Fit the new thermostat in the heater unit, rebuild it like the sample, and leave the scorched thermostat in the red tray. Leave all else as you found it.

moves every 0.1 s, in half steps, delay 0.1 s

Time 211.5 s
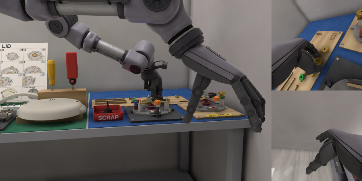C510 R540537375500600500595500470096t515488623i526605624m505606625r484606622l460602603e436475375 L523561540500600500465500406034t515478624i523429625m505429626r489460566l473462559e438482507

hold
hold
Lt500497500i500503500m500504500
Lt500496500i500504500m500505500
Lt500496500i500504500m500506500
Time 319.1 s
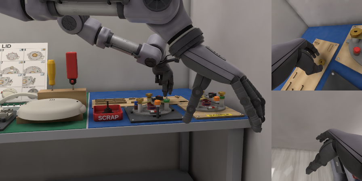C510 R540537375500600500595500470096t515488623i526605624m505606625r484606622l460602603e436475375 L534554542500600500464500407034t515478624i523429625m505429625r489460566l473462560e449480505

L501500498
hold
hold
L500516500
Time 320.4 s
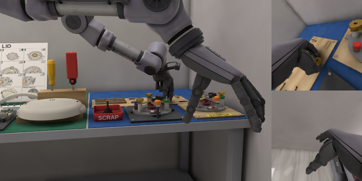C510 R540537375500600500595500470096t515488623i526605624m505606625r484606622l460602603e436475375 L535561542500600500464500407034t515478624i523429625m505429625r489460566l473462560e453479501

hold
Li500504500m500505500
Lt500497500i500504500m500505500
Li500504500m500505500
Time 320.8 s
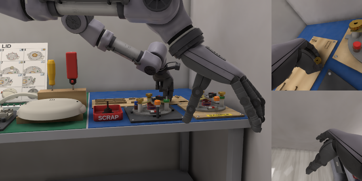C510 R541537375500600500595500470096t515488623i526605624m505606625r484606622l460602603e436475375 L535561542500600500464500407024t515474624i522434625m505435625r489460566l473462560e453479501

Lt500497500i500504500m500505500
Lt500502500i500504500m500499500
Li500504500
Lt500498500i500499500m500502499
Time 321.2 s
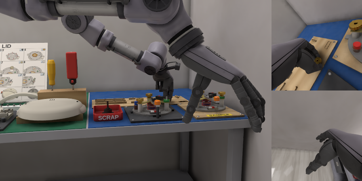C510 R541537375500600500595500470096t515488623i526605624m505606625r484606622l460602603e436475375 L535561542500600500464500407023t515475624i522438625m505436625r489460566l473462560e453479501

Lt501491499i500501500m500505499r500500499l500500499
Lm500505499r500500497l500500497
L500498500t500494499i500503499
L500490500i500504498m500505498r500500497l500500498
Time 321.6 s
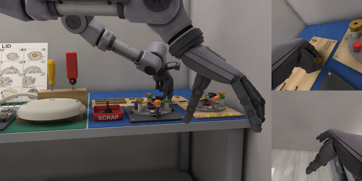C510 R541537375500600500595500470096t515488623i526605624m505606625r484606622l460602603e436475375 L535561542500600500464500407020t515472624i522437626m505438625r489460564l473462557e453480501

L500478500t500493498i500505498r500500497l500500498
L500460500t500492498i500504499l500500498
L500446497500498500500t501490498i500504499m500506498r500500497l500500498
L498432486500484500500l500499498
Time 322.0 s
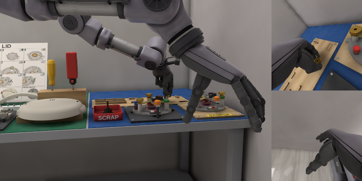C510 R540537375500600500595500470096t515488623i526605624m505606625r484606622l460602603e436475375 L535553542500600500465500406019t515473624i522438625m505439625r489460560l473462555e448480505

L495434466500468500500t501489498i500505499r500499497l500499498
L494456438499442502500t501488497i500506499m500507498l500499498
L491484416499422502500t501487496m500507497r500499498l500499498
L492496404500412500500r500499498
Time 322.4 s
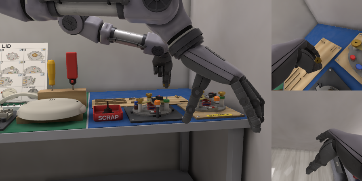C510 R541537375500600500595500470096t515488623i526605624m505606625r484606622l460602603e436475375 L533544530500600500504500400019t515472624i522438625m505439626r488459557l472461552e453481498

L490500403500408500500t501488497r500499499l500499499
L491500406499412502500
L491498406499412502500
L490498413500420503500
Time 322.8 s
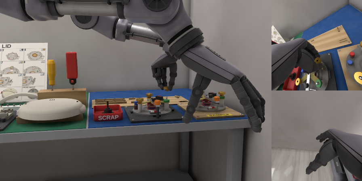C510 R541537375500600500595500470096t515488623i526605624m505606625r484606622l460602603e436475375 L531543510501600500565499424019t515473624i522438625m505439625r488458556l472460551e469475481

L492500431500434503500
L494506451499454502500
L497510470500474500500
L498508486500488500500
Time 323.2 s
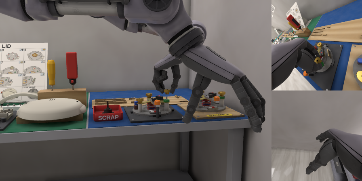C510 R541537375500600500595500470096t515488623i526605624m505606625r484606622l460602603e436475375 L530544499501600500587500451019t515473624i522438625m505439625r488458556l472460551e477469475

L498504496499496502500
hold
hold
L500502500
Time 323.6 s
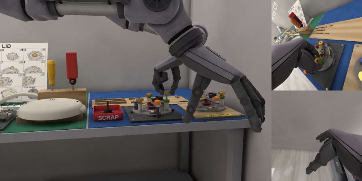C510 R541537375500600500595500470096t515488623i526605624m505606625r484606622l460602603e436475375 L530545498500600500588500453019t515473624i522438625m505439625r488458556l472460551e477469475

L499504502500504500500
L499504502500520500500
L499506502500536500500
L498506499500544500500
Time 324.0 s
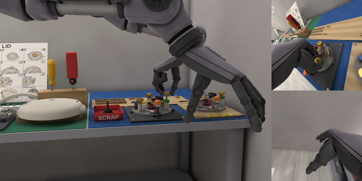C510 R541537375500600500595500470096t515488623i526605624m505606625r484606622l460602603e436475375 L529546498500600500581500441019t515473624i522438625m505439625r488458556l472460551e474471474

L500504500500546500500
L500504500501546498500
L500504500501542498500
L498502499500526500500
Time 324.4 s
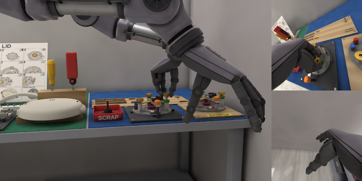C510 R540537375500600500595500470096t515488623i526605624m505606625r484606622l460602603e436475375 L529547498500600500557500418019t515473624i522438625m505439625r488458556l472460551e465478474

L500500500500510500500
hold
hold
L500502500500504500500
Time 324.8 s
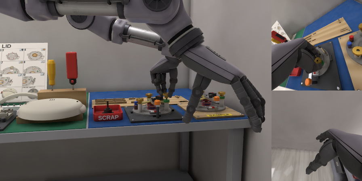C510 R541537375500600500595500470096t515488623i526605624m505606625r484606622l460602603e436475375 L529547498500600500553500415019t515473624i522438625m505439625r488458556l472460551e464479474

L500504500500510500500
L500504500500524500500
L500502500500542500500
L498502499500570500500
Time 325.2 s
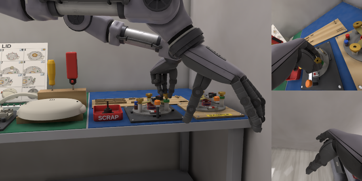C510 R541537375500600500595500470096t515488623i526605624m505606625r484606622l460602603e436475375 L530547498500600500536500407019t515473624i522438625m505439625r488458556l472460551e459482475

L500502500500594500500
L497502500501606498500
L497500500500608497500t499487497r500499499
L497500500500606500500
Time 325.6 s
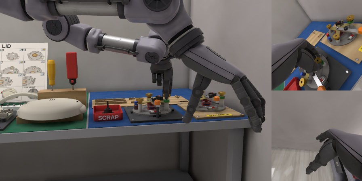C510 R541537374500600500595500470096t515488623i526605624m505606625r484606622l460602603e436475374 L530548498500600500462500407019t516472624i522438626m505439625r488458556l472460551e439489482

L499500502500606500500
L499500502498608499500
L496500502498608499500
L496500502500608500500
